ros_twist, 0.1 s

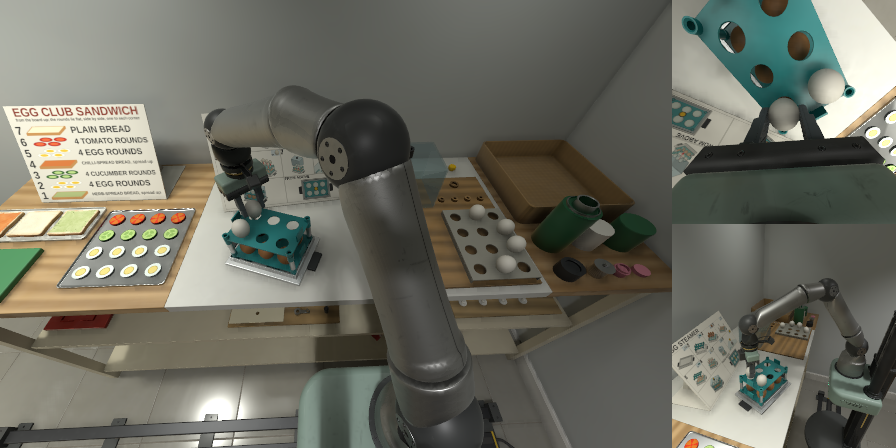R 500 349 134, 0 0 -100, -64 77 0, 41. Base. Head -2 49. Camera 10 147 627, 65 -3 -76, -4 -100 0

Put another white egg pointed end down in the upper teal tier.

twist: {linear: {x: -0.001, y: -0.001, z: -0.014}, angular: {x: 0.00, y: 0.00, z: 0.00}}
gripper: {position: 0.038}
cmd_vel: {linear: {x: 0.000, y: 0.000}, angular: {z: 0.00}}
head: {pan: 0.00, tilt: 0.00}
